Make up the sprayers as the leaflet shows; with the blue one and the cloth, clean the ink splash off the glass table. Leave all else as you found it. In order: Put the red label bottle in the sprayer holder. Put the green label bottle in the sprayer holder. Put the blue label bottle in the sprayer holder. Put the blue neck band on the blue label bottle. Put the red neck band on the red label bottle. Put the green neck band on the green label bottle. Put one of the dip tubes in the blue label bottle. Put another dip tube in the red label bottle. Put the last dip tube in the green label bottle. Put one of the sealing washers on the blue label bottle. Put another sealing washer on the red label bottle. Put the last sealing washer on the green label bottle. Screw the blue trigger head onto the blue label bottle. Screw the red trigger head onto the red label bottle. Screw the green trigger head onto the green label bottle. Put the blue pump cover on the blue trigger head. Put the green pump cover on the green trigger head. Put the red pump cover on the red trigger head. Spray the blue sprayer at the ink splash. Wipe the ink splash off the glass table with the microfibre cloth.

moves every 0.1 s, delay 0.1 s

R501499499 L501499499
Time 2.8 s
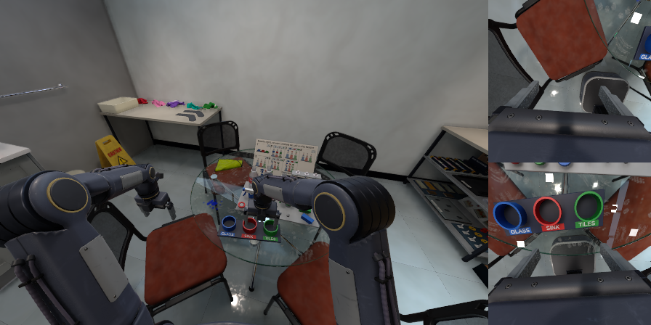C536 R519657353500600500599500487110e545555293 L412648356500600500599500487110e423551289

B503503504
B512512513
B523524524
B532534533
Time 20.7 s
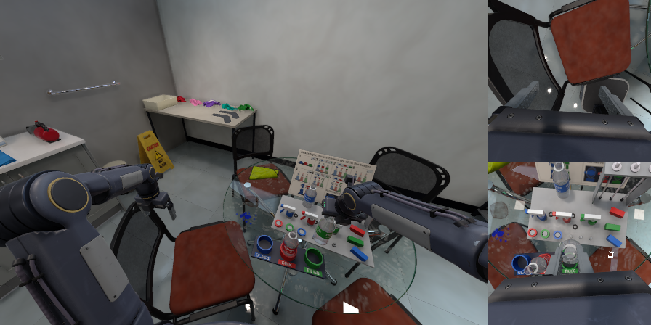C536 R579631339511590543597500475024e581541245 L412648357500600500599500487110e422551289

R490526483
R495522492
R499512497
hold
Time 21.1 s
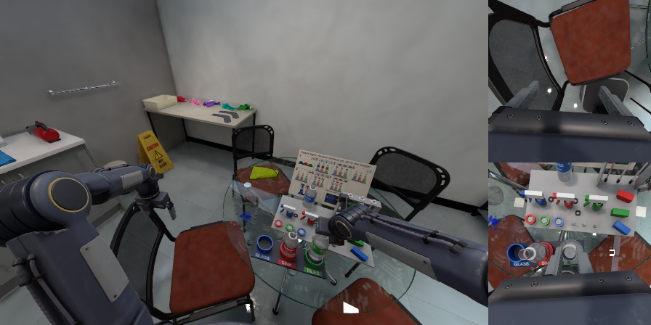C536 R575642333511590542597500475024e580541247 L412648357500600500599500487110e422551289

R500499499
hold
hold
R500502499
R501504499
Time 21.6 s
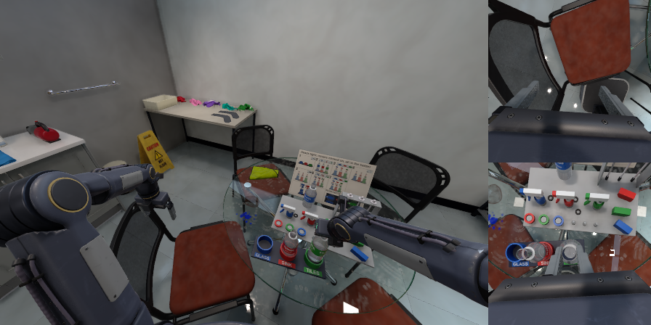C536 R575642333511590543597500475024e580541248 L412648357500600500599500487110e422551289

R501505499
R501505499
R501506499
R500505499
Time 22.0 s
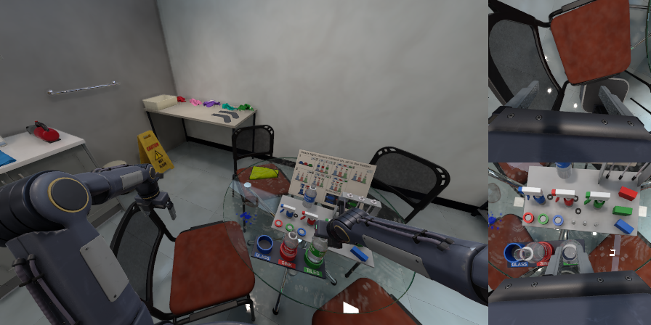C536 R575645333511590543597500475024e579541250 L412648357500600500599500487110e422551289

R500505499
R500505499
R501505499
R500505499
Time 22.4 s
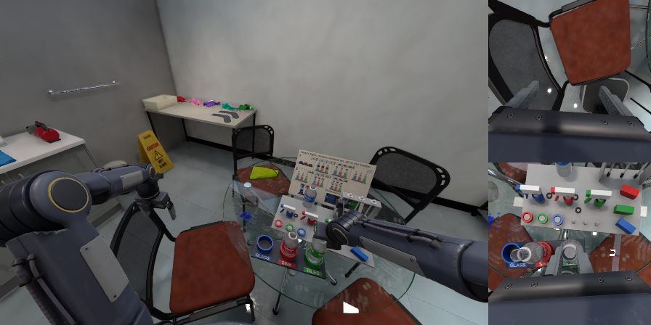C536 R575647333511590543597500475024e579541251 L412648357500600500599500487110e422551289

R500506499
R500505499
R500505499
R500505499
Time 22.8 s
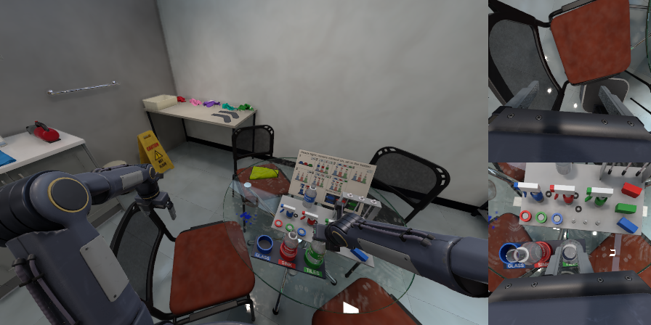C536 R575650333511590543597500475024e577541254 L412648357500600500599500487110e422551289

R500505499
R501505499
R501504499
hold
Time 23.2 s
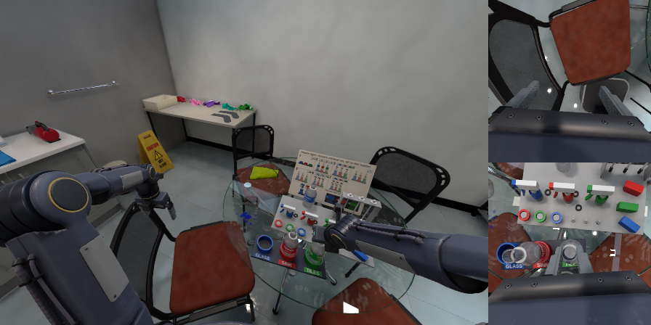C536 R575652333511590543597500475024e577541256 L412648357500600500599500487110e422551289

hold
R500500498500500500518
hold
hold
hold
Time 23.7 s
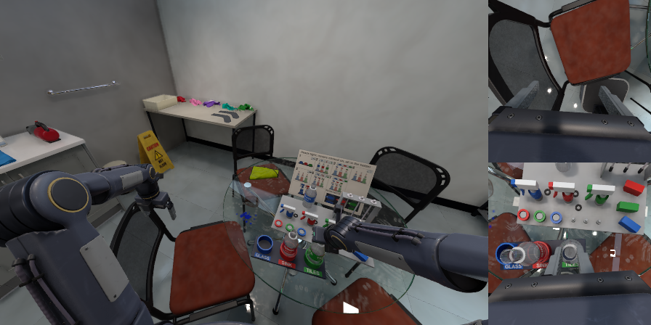C536 R575652333511590543597500475040e577541256 L412648357500600500599500487110e422551289

hold
hold
hold
R500488501
R501477504
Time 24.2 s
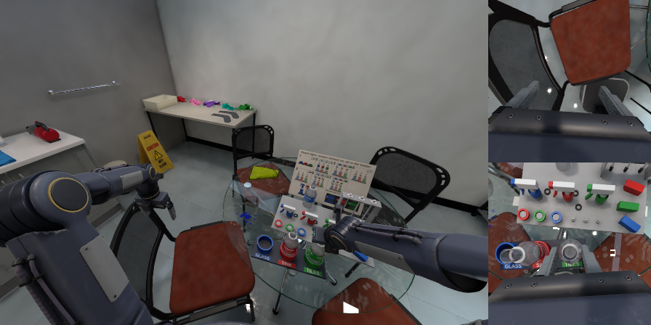C536 R575651333511590542597500475042e577541255 L412649357500600500599500487110e422551289

R505475518
R508481533
R511487544
R512491547
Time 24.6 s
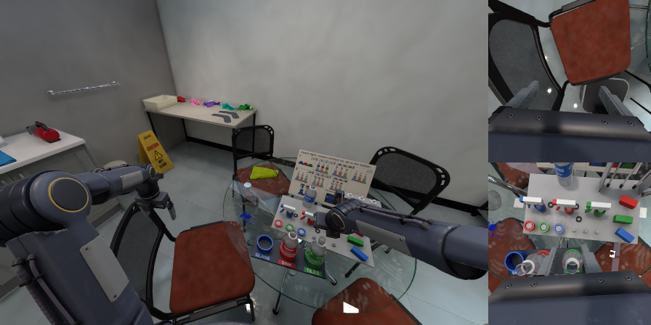C536 R578642346511590542597500475042e578542259 L412649357500600500599500487110e422551289

R512493547
R512494548
R512495548501501500500
R513496548
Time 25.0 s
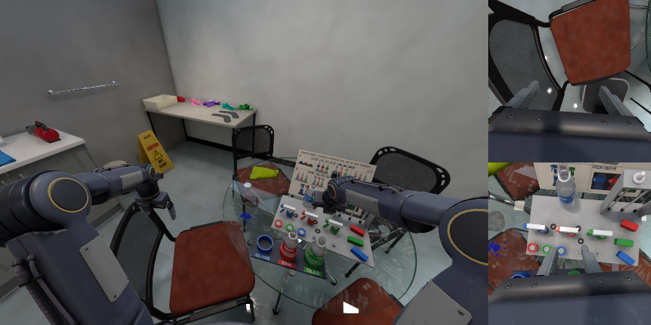C536 R583640367511590542597500475042e577547275 L412648357500600500599500487110e422551289

R512496548
R512497547
R512498548
R513500548
